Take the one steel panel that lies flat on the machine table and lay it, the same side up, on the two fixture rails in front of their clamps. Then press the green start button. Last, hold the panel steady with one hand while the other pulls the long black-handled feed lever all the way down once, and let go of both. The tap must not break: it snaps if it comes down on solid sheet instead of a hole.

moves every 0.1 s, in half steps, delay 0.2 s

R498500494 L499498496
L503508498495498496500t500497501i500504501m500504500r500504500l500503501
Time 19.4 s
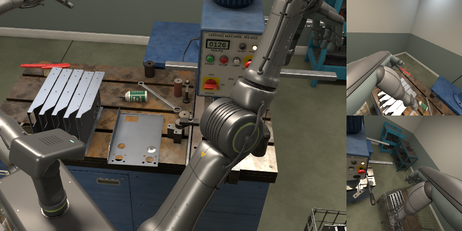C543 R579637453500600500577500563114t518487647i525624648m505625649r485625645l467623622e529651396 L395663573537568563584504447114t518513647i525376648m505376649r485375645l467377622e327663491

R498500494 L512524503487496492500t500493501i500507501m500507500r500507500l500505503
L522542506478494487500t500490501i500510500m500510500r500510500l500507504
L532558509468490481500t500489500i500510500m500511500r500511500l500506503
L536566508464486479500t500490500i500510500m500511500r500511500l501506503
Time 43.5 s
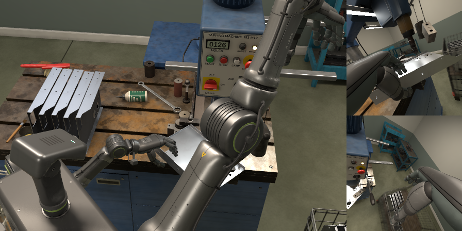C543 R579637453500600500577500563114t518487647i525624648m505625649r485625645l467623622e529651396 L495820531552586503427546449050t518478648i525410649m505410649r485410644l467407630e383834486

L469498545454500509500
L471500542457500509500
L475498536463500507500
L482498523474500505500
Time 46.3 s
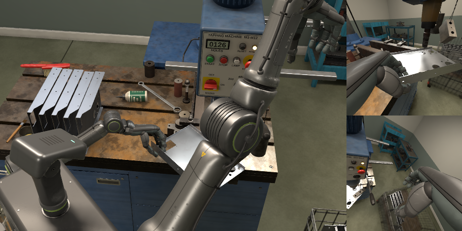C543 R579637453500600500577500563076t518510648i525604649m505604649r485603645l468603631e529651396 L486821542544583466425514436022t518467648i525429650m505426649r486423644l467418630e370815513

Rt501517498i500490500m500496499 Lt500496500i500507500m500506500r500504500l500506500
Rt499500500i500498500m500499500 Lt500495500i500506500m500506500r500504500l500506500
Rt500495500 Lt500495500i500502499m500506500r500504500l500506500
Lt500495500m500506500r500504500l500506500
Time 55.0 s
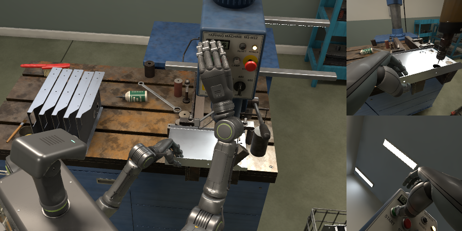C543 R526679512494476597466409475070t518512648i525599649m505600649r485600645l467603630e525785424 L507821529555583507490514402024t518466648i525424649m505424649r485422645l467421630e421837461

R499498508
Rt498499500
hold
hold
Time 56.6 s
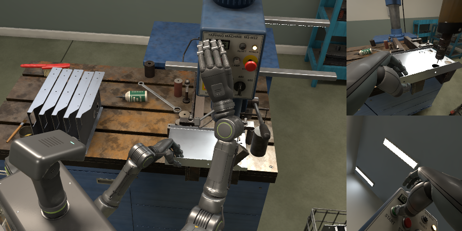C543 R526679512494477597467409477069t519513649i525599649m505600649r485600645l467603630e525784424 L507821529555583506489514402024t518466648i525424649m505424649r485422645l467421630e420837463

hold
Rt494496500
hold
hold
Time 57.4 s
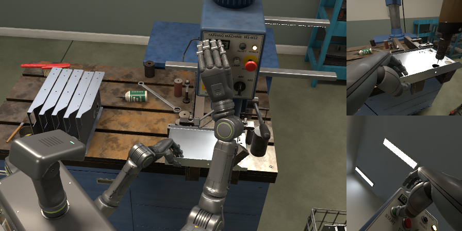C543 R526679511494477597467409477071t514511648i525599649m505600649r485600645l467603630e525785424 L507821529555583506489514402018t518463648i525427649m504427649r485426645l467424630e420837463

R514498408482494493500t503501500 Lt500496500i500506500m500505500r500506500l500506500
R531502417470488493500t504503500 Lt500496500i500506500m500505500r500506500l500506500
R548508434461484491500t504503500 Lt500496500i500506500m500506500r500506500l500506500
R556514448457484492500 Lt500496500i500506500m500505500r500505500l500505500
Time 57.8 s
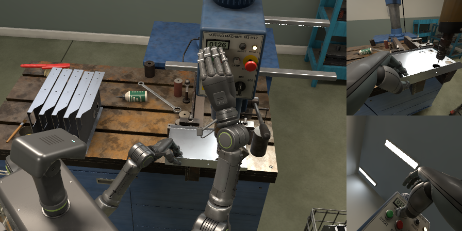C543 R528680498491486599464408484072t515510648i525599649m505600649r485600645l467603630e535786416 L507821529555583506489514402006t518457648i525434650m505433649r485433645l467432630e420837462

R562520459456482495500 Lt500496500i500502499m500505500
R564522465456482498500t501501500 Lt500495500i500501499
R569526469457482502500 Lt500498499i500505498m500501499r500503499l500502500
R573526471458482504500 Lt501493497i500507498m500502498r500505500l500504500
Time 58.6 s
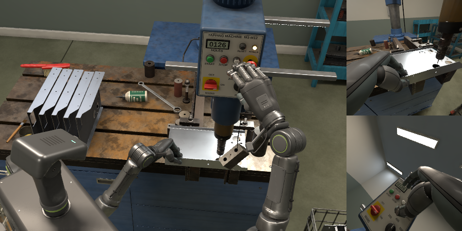C543 R550690486470533590463410521070t518512648i525599649m505600649r485600645l467603630e564768394 L507821529555583506489514402000t518454648i525438650m505439649r485441646l467440630e420837463

R590516460456484505500 Lr500502499
R586516458455484503500
R582518456456484505500
R575520457456482505500
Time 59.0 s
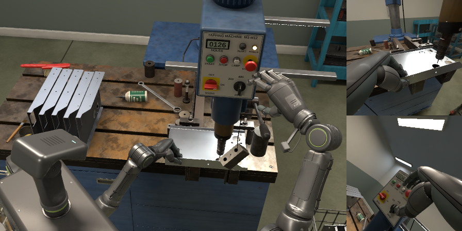C543 R565695479460553575462416540070t518512648i525599649m505600649r485600645l467603630e571754387 L507821529555583506489514402000t518453648i525438650m505439649r485441645l467440630e420837462

R563528458458482507500
R550536463459480508500
R536546468460480510500
R522554476461482511500
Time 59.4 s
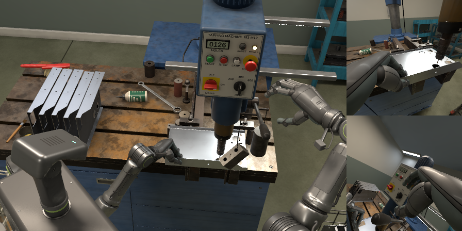C543 R578700471450568554460427555070t518512648i525599649m505600649r485600645l467603630e574740386 L507821529555583506489514402000t518454648i525438650m505439649r485441645l467440630e420837462

R500564487466484511500
R480572497472488509500
R465570506484492505500
R455562513
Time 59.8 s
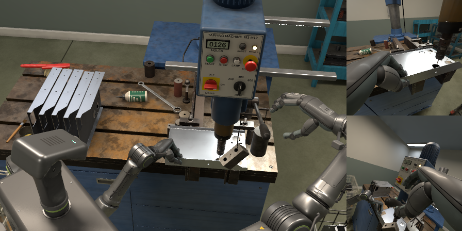C543 R582711466440573532458437566070t518512648i525599649m505600649r485600645l467603630e573732390 L507821529555583506489514402000t518454648i525438650m505439649r485441645l467440630e420837462

R452554516
R452550516
R458542514
R466534511
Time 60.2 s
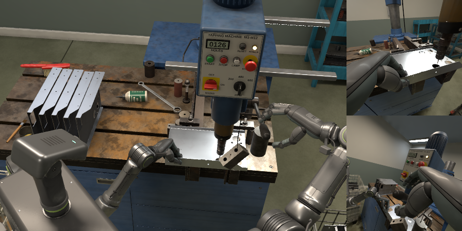C543 R575722468438574527457440568070t518512648i525599649m505600649r485600645l467603630e572743391 L507821529555583506489514402000t518454648i525438650m505439649r485441645l467440630e420837462

R478520507
hold
R494500499
hold
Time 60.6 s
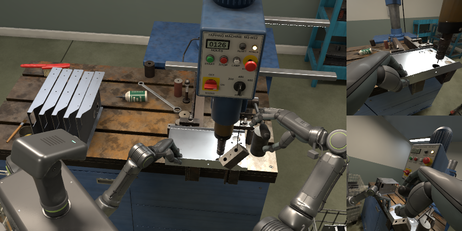C543 R570728471438574527458440568070t518512648i525599649m505600649r485600645l467603630e570752391 L507821529555583506489514402000t518454648i525438650m505439649r485441645l467440630e420837462

hold
hold
hold
L498496497
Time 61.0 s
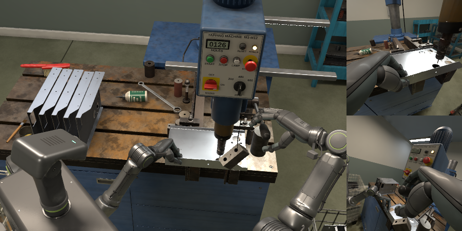C543 R570728471438574527458440568070t518512648i525599649m505600649r485600645l467603630e570753391 L507821529555583506489514402000t518454648i525438650m505439649r485441645l467440630e420837462

L496496495m499501500r501503499
hold
hold
hold
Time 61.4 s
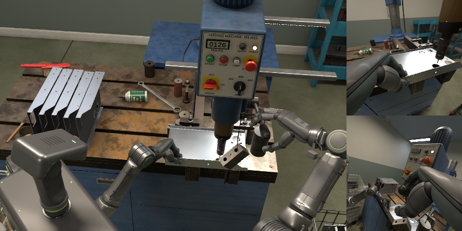C543 R570728471438574527458440568070t518512648i525599649m505600649r485600645l467603630e570753391 L507821529555583506489514402000t518453648i525438650m504439649r485441645l467440630e420837462

hold
hold
hold
hold
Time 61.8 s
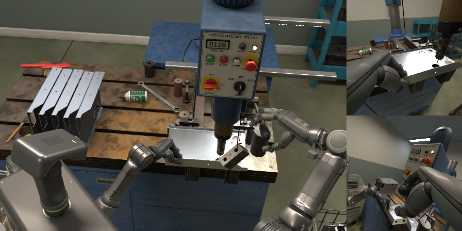C543 R570728471438574527458440568070t518512648i525599649m505600649r485600645l467603630e570753391 L507821528555583506489514402000t518453648i525438650m504439649r485441645l467440630e420837462

hold
hold
hold
hold
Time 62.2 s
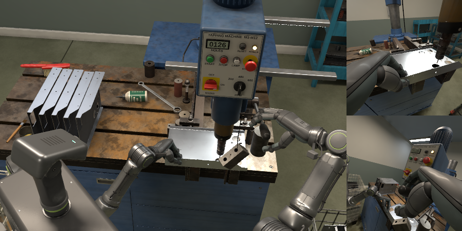C543 R570728471438574527458440568070t518512648i525599649m505600649r485600645l467603630e570753391 L507821528555583506489514402000t518454648i525438650m504439649r485441645l467440630e420837462

hold
hold
hold
hold
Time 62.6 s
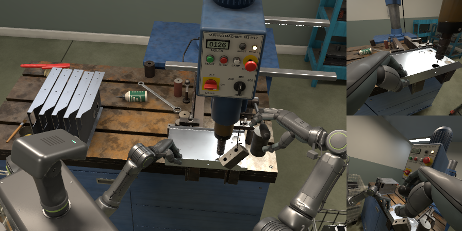C543 R570728471438574527458440568070t518512648i525599649m505600649r485600645l467603630e570753391 L507821528555583506489514402000t518454648i525438650m504439649r485441645l467440630e420837462

hold
hold
hold
hold
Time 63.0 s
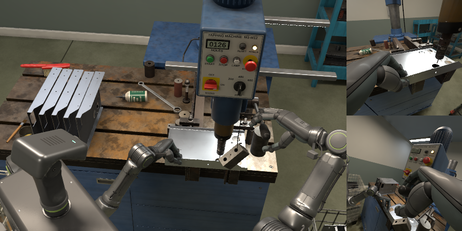C543 R570728471438574527458440568070t518512648i525599649m505600649r485600645l467603630e570753391 L507821528555583506489514402000t518454648i525438650m504439649r485441645l467440630e420837462

hold
hold
hold
hold
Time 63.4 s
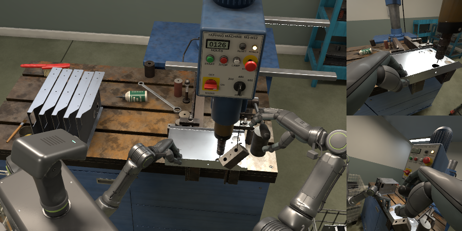C543 R570728471438574527458440568070t518512648i525599649m505600649r485600645l467603630e570753391 L507821528555583506489514402000t518454648i525438650m504439649r485441645l467440630e420837462

hold
hold
hold
hold
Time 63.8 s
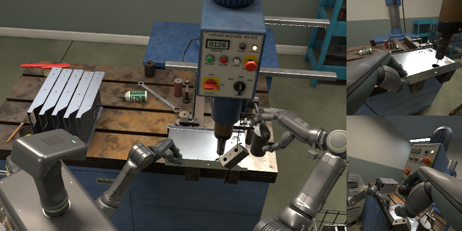C543 R570728471438574527458440568070t518512648i525599649m505600649r485600645l467603630e570753391 L507821528555583506489514402000t518454648i525438650m504439649r485441645l467440630e420837462

hold
hold
hold
hold
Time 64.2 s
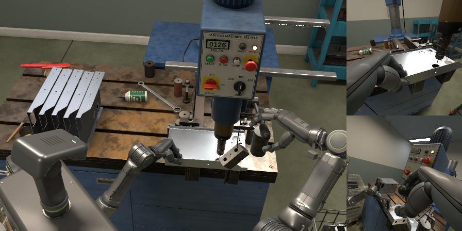C543 R570728471438574527458440568070t518512648i525599649m505600649r485600645l467603630e570753391 L507821528555583506489514402000t518454648i525438650m504439649r485441645l467440630e420837462

hold
hold
hold
hold
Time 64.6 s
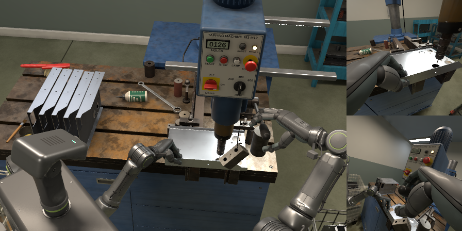C543 R570728471438574527458440568070t518512648i525599649m505600649r485600645l467603630e570753391 L507821528555583506489514402000t518454648i525438650m504439649r485441645l467440630e420837462

hold
hold
hold
hold
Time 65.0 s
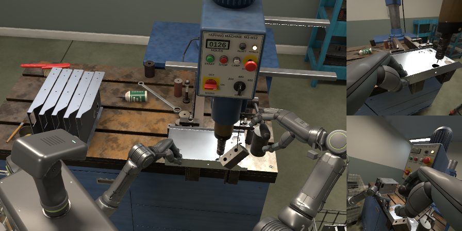C543 R570728471438574527458440568070t518512648i525599649m505600649r485600645l467603630e570753391 L507821528555583506489514402000t518454648i525438650m504439649r485441645l467440630e420837462

hold
hold
hold
hold
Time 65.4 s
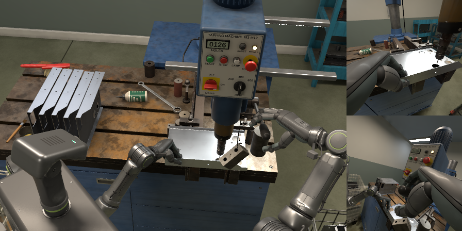C543 R570728471438574527458440568070t518512648i525599649m505600649r485600645l467603630e570753391 L507821528555583506489514402000t518454648i525438650m504439649r485441645l467440630e420837462

hold
hold
hold
hold
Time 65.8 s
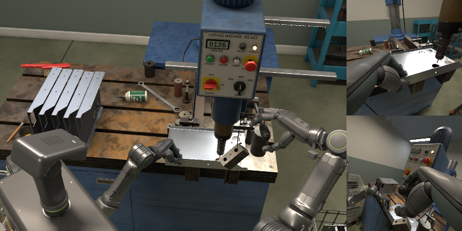C543 R570728471438574527458440568070t518512648i525599649m505600649r485600645l467603630e570753391 L507821528555583506489514402000t518454648i525438650m504439649r485441645l467440630e420837462

hold
Lt500488495i500507497r500504498
hold
hold
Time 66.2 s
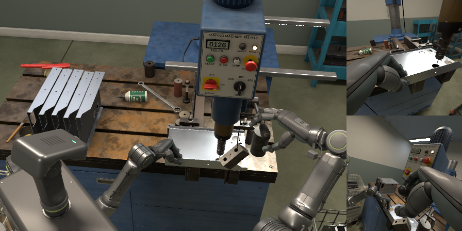C543 R570728471438574527458440568070t518512648i525599649m505600649r485600645l467603630e570753391 L507821528555583506489514402000t518454648i525438650m504439649r485441645l467440630e420837462

hold
hold
hold
hold
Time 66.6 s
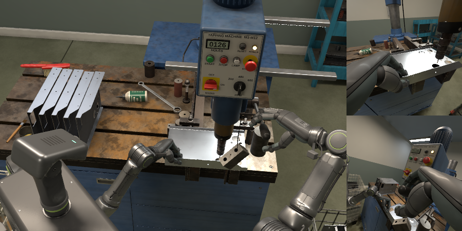C543 R570728471438574527458440568070t518512648i525599649m505600649r485600645l467603630e570753391 L507821528555583506489514402000t518454647i526438650m504439649r485442645l467440630e420837462

hold
hold
hold
hold
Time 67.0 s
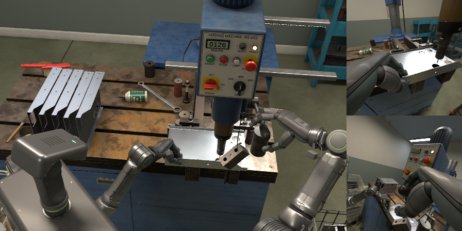C543 R570728471438574527458440568070t518512648i525599649m505600649r485600645l467603630e570753391 L507821528555583506489514402000t518454647i526438650m504439649r485442645l467440630e420837462

hold
hold
hold
hold
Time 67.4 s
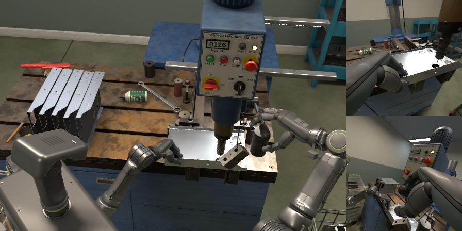C543 R570728471438574527458440568070t518512648i525599649m505600649r485600645l467603630e570753391 L507821528555583506489514402000t518454647i526438650m504439649r485442645l467440630e420837462

hold
Rt500501500i500499500m500499500r500499500l500499500
Rt500504500i500496500m500496500r500496500l500496500
Rt500505500i500495500m500495500r500495500l500495500
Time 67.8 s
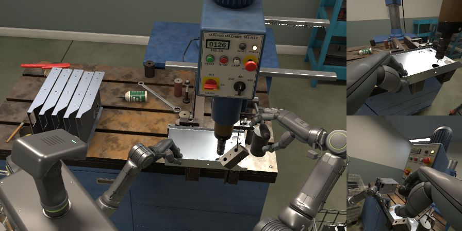C543 R570728471438574527458440568070t518512648i525599649m505600649r485600645l467603630e570753391 L507821528555583506489514402000t518454647i526438650m504439649r485442645l467440630e420837462

Rt500505500i500495500m500495500r500495500l500495500
Rt500504500i500495500m500495500r500495500l500495500
Rt500504500i500495500m500495500r500495500l500495500
Rt500504500i500495500m500495500r500495500l500495500
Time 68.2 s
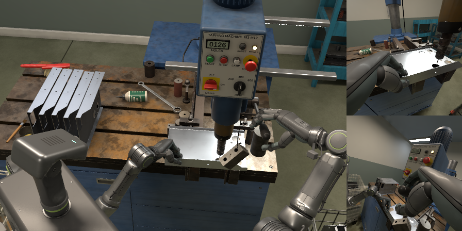C543 R570728471438574527458440568060t518517648i525594649m505594649r485595645l467597630e570753391 L507821528555583506489514402000t518454647i526438650m504439649r485442645l467440630e420837462

Rt500504500i500495500m500495500r500501500l500495500
Rt500504500i500495500m500495500r500501500l500495500
Rt500504500i500495500m500495500l500495500
Rt500504500i500495500m500495500l500495500
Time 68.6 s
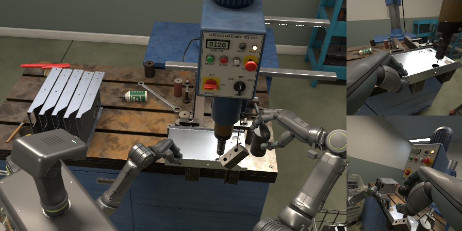C543 R570728471438574527457440568049t518521648i525587649m505588649r485593645l467590630e570753391 L507821528555583506489514402000t518454647i526438650m504439649r485442645l467440630e420837462

Rt500504500i500495500m500495500l500495500
Rt500504500i500495500m500495500l500495500
Rt500504500i500495500m500495500l500495500
Rt500504500i500495500m500495500l500495500
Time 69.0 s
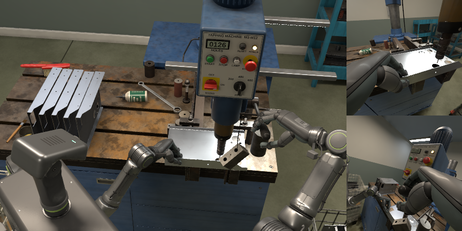C543 R570728471438574527458440568038t518526648i525581649m505582649r485594645l467584630e570753391 L507821528555583506489514402000t518454647i526438650m504439649r485442645l467440630e420837462

Rt500504500i500495500m500499500l500495500
Rt500504500i500495500m500501500l500495500
Rt499504500i500494500l501500500
Rt499504500i500494500l501500500 Lt501488497m501502499r501504498
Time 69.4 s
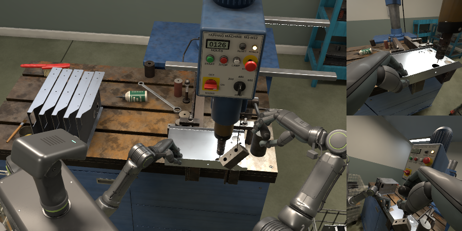C543 R570728471438574527457440568028t518531648i525575649m505579650r485594645l466579630e570753391 L507821528555583506489514402000t518454647i526438650m504439649r485442645l467440630e420837462

Rt500504500i500494500
R496498498t500504500i500494500
Rt500504500i500494500
Rt500504500i500497500
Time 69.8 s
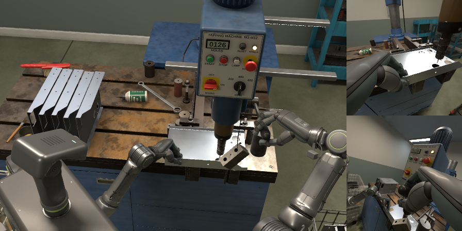C543 R570728471438574527458440568021t518535648i525568650m505580650r485594645l466579630e570753391 L507821528555583506489514402000t518454648i526438650m505439649r485442645l467440630e420837462

Rt500504500i500499499
Rt500504500
Rt500504500
Rt500501499i500497499m500498499l501499500
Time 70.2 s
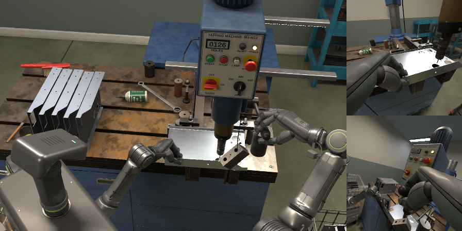C543 R570728471438574527458440568015t518540648i525566650m505580650r485594645l466579630e570753391 L507821528555583506489514402000t518454648i526438650m505439649r485442645l467440630e420837462

Rt501513495i499490497m500495498r500498500l501498499
Rt503525490i499484494m500492497r500496499l501497499
Rt503530487i499482493m500490497r500495499l501497499
R498498497t503527488r500495499
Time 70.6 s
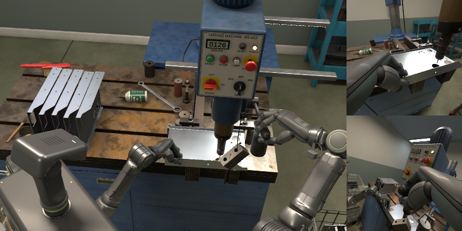C543 R569728471438574527458440568009t518544647i525564649m505578649r485593645l466579630e570753391 L507821528555583506489514402000t518454648i526438650m505439649r485442645l467440630e420837462

R497512492503500500500t503525489i498485493
R496530485510500500500t503524490l502496500
R498560477519500498500m500494497r500495499l503495500
R497592472528498497500t504520492l505495499
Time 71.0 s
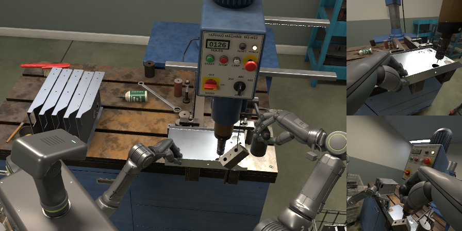C543 R569728471438573529457438566001t518549644i527561648m505575648r485592644l465580630e570754391 L507821528555583506489514402000t518454648i526438650m505439649r485442645l467440630e420837462

R497612472533498498500
R498624477536498498500
R498628484539500499500
R498630491539500499500i497484493l507496499
